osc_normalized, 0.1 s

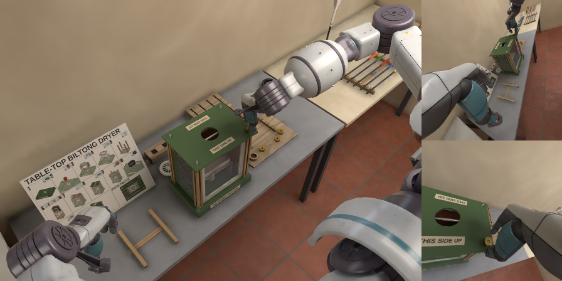R 597 -112 313, -1 -1 -100, 86 -50 0, 21, tips 21 30 153, 22 88 155, 9 54 93. L 458 520 439, 0 0 -100, -70 71 0, 77, tips 21 -9 154, 30 -106 155, 6 -107 154. Base. Camera 11 572 1241, 50 -43 -75, -65 -76 0

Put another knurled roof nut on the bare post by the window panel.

[0.000, -0.008, 0.069, 0.000, 0.000, 0.000, 0.65, 0.000, 0.000, 0.000, 0.000, 0.000, 0.000, 0.000, 0.000, 0.000, 0.000, 0.000, 0.000, 0.000, 0.000, 0.000, -0.29, 0.000, 0.000, 0.000, 0.000, 0.000, 0.000, 0.000, 0.000, 0.000, 0.000, 0.000, 0.000]
